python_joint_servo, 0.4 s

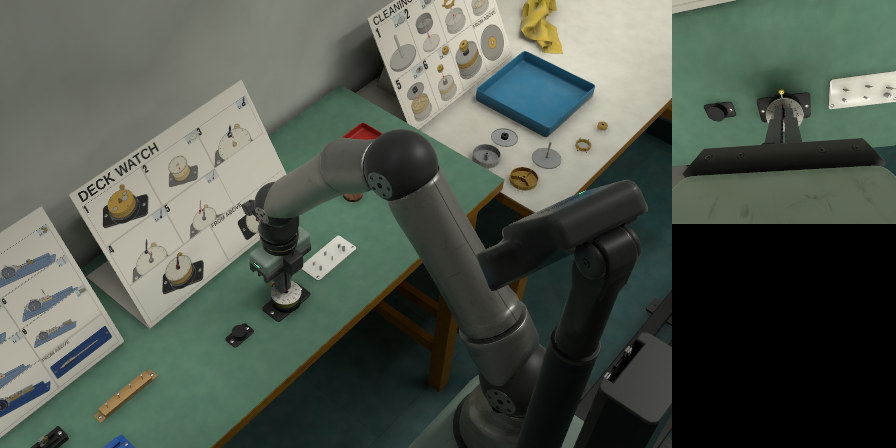R joints -5 32 -3 109 3 39 2, 529 20 909, 0 0 -100, -4 -100 0, 3. Torso joints 538. Camera -234 702 2218, 45 -49 -74, -74 -67 0
arm.servo_j([-0.086, 0.565, -0.058, 1.901, 0.051, 0.675, 0.042])
arm.gripper.move(0.003)
torso.move(0.538)

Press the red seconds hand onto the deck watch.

arm.servo_j([-0.086, 0.562, -0.058, 1.905, 0.050, 0.672, 0.042])
arm.gripper.move(0.000)
